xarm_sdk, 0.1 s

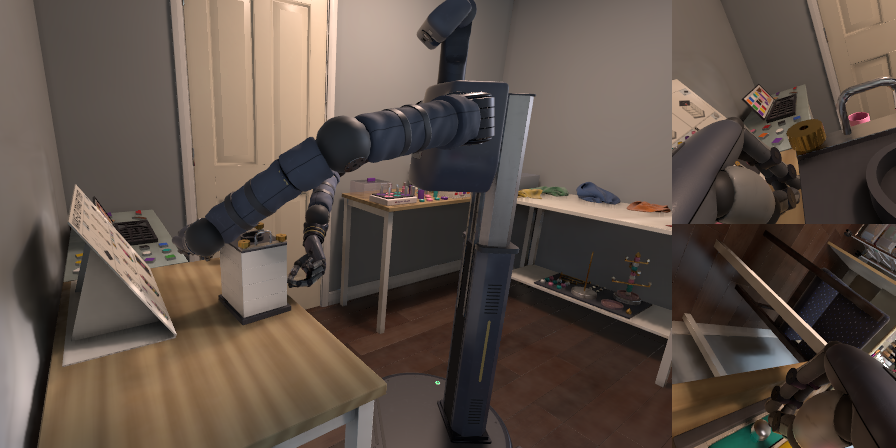R 455 162 38, 64 70 -32, -72 40 -57, 0, tips 15 41 124, 24 50 125, 6 50 125, -10 41 61, -22 41 55. L 661 204 119, 6 -58 -81, -65 60 -47, 0, tips 15 -41 124, 23 -50 126, 7 -50 125, -10 -41 61, -21 -40 55. Base. Camera 353 1054 437, -1 -97 -26, -100 0 3
right.set_servo_cartesian([454.6, 162.0, 37.6, -119.2, 49.2, -65.7])
right.set_gripper_position(0)
right.move_thumb(15.3, 41.3, 123.8)
right.move_index(24.0, 50.1, 125.0)
right.move_middle(6.4, 49.8, 124.7)
right.move_ring(-9.8, 41.0, 60.6)
right.move_little(-21.8, 40.7, 55.0)
left.set_servo_cartesian([660.7, 203.6, 118.8, -150.0, -19.9, -143.5])
left.set_gripper_position(0)
left.move_thumb(14.9, -40.9, 124.1)
left.move_index(23.4, -49.9, 125.6)
left.move_middle(6.7, -50.1, 125.1)
left.move_ring(-9.7, -40.8, 61.0)
left.move_little(-21.2, -40.3, 54.7)
base.move(0.0, 0.0, 0.0)

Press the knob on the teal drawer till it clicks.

right.set_servo_cartesian([454.2, 161.7, 37.6, -119.4, 49.2, -65.9])
right.move_thumb(15.4, 44.6, 122.8)
right.move_index(22.9, 47.7, 124.3)
right.move_middle(6.3, 48.5, 124.0)
right.move_ring(-9.9, 41.1, 60.5)
right.move_little(-21.5, 40.6, 55.2)
left.set_servo_cartesian([639.3, 231.5, 89.1, -150.1, -19.9, -143.6])
left.move_thumb(15.1, -44.8, 122.9)
left.move_index(23.5, -48.0, 124.1)
left.move_middle(6.5, -48.3, 124.2)
left.move_ring(-9.8, -40.6, 61.2)
left.move_little(-20.8, -40.2, 55.0)
